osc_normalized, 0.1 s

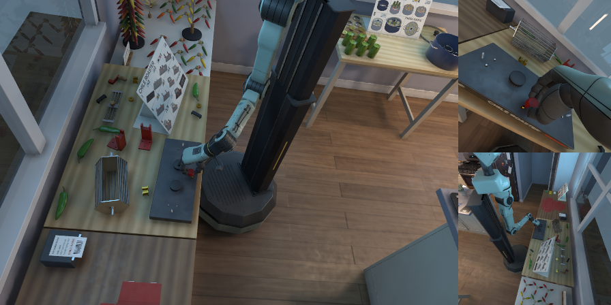R 423 181 78, 0 0 -100, 91 -42 0, 22, tips 20 35 148, 31 76 150, 9 76 149, -13 51 67. Base. Camera 725 895 1352, -32 -49 -81, -92 37 15

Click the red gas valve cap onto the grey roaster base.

[-0.007, 0.043, -0.014, 0.013, -0.004, 0.000, 0.88, 0.000, 0.000, 0.000, 0.000, 0.000, 0.000, 0.000, 0.000, 0.000, 0.000, 0.000, 0.000, 0.000, 0.000, 0.000]
